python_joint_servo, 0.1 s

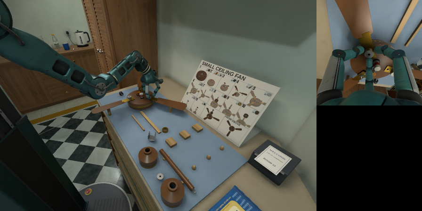R joints -54 32 74 -25 -75 -140, 424 402 91, 0 0 -100, -97 -25 0, 30, tips 0 -24 152, 20 12 152, -20 11 152. Torso joints 769. Base. Camera 441 -378 566, 3 81 -58, 100 -6 -2
arm.servo_j([-0.949, 0.565, 1.284, -0.442, -1.308, -2.446])
arm.gripper.move(0.030)
arm.move_thumb(0.000, -0.024, 0.152)
arm.move_index(0.020, 0.012, 0.152)
arm.move_middle(-0.020, 0.011, 0.152)
torso.move(0.769)
base.move(0.000, 0.000, 0.000)

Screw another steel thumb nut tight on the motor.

arm.servo_j([-0.937, 0.546, 1.315, -0.379, -1.265, -2.560])
arm.gripper.move(0.032)
arm.move_index(0.021, 0.013, 0.152)
arm.move_middle(-0.021, 0.012, 0.152)
